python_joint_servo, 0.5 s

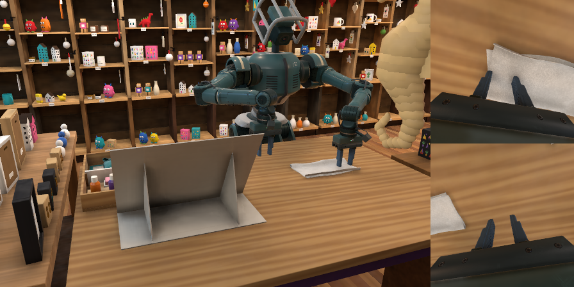R joints 79 48 -77 84 -97 95 36, 523 -288 95, -1 0 -100, -2 -100 0, 33. L joints 79 14 -90 64 -99 83 50, 553 65 14, 0 0 -100, -2 -100 0, 42. Torso joints 304. Base. Camera 1626 -850 560, -90 30 -33, 32 95 -1
right.servo_j([1.385, 0.834, -1.341, 1.466, -1.695, 1.654, 0.636])
right.gripper.move(0.033)
left.servo_j([1.375, 0.239, -1.562, 1.117, -1.725, 1.455, 0.869])
left.gripper.move(0.042)
torso.move(0.304)
base.move(0.000, 0.000, 0.000)

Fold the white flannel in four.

right.servo_j([1.386, 0.831, -1.341, 1.462, -1.695, 1.654, 0.634])
left.servo_j([1.366, 0.215, -1.567, 1.096, -1.729, 1.444, 0.874])
left.gripper.move(0.025)
